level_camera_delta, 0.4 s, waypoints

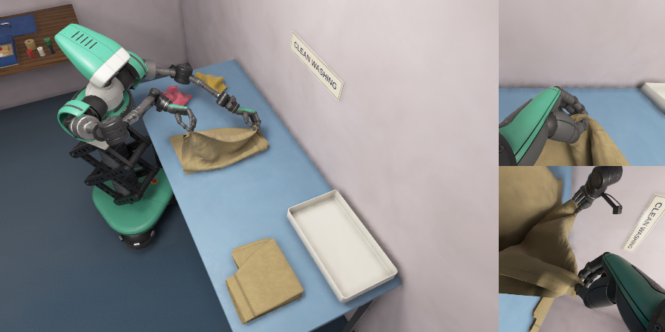R -255 1270 1260, 38 47 -80, 90 0 43, 0, tips 18 46 121, 22 62 126, 4 59 126, -12 53 122, -27 55 110. L 59 1404 1403, 34 62 -70, -90 0 -44, 0, tips 16 -45 121, 21 -61 125, 4 -59 125, -13 -54 122, -28 -56 109. Base. Camera 2320, 2 77 63, 100 -2 0

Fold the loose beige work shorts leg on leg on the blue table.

R502502500t501523487i498477491m501491495r500500500l500500500 L522484499478501489500t503476487i499520492m501509496r500499500l500500500
